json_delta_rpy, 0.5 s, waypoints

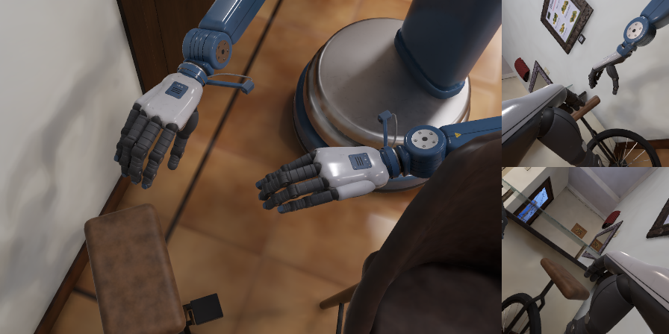R 843 246 733, 54 47 -70, 54 45 71, 110, tips 22 1 176, 29 133 178, 6 133 178, -17 133 172, -40 135 152. L 606 389 698, 66 -9 -75, -73 15 -66, 136, tips 21 16 175, 30 -149 177, 6 -149 178, -18 -150 173, -40 -147 146. Camera 890 751 1708, -20 -40 -89, -91 41 2

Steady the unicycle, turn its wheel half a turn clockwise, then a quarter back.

{"right": {"position": {"x": 0.0, "y": 0.5, "z": 0.0}, "rotation": {"roll": 0.0, "pitch": 0.0, "yaw": 0.1}, "thumb": {"thumb_x": -0.1, "thumb_y": -0.3, "thumb_z": 0.0}, "index": {"index_x": 0.1, "index_y": 0.5, "index_z": -0.1}, "middle": {"middle_x": 0.0, "middle_y": -0.4, "middle_z": 0.0}, "ring": {"ring_x": 0.0, "ring_y": -0.2, "ring_z": 0.0}, "little": {"little_x": -0.3, "little_y": 0.2, "little_z": -0.3}}, "left": {"position": {"x": 77.1, "y": 48.6, "z": -50.5}, "rotation": {"roll": -15.8, "pitch": 5.8, "yaw": 31.0}, "thumb": {"thumb_x": -0.1, "thumb_y": -0.1, "thumb_z": 0.0}, "index": {"index_x": 0.1, "index_y": 0.1, "index_z": 0.0}, "middle": {"middle_x": -0.1, "middle_y": 0.1, "middle_z": 0.0}, "ring": {"ring_x": -0.1, "ring_y": 0.0, "ring_z": 0.0}, "little": {"little_x": -0.1, "little_y": 0.1, "little_z": 0.0}}}
